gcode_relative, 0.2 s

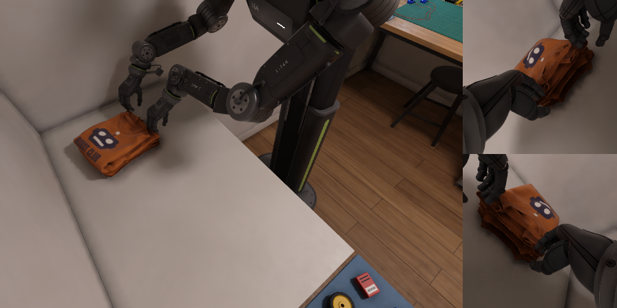R 493 -292 71, 9 4 -100, 91 41 10, 22, tips 12 22 104, 18 56 105, 3 57 105, -10 56 102, -23 58 92. L 447 -153 70, 10 0 -99, -99 -4 -10, 22, tips 12 -22 105, 18 -57 105, 3 -57 105, -11 -57 102, -23 -59 92. Base. Camera 529 539 738, -29 -54 -79, -88 48 -1

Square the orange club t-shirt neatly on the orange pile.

T1 G91 G1 X1.6 Y0.9 Z9.5 A0.0 B0.0 C0.0 S22.0
T2 G91 G1 X1.8 Y-0.5 Z9.3 A0.0 B0.0 C0.5 S22.3
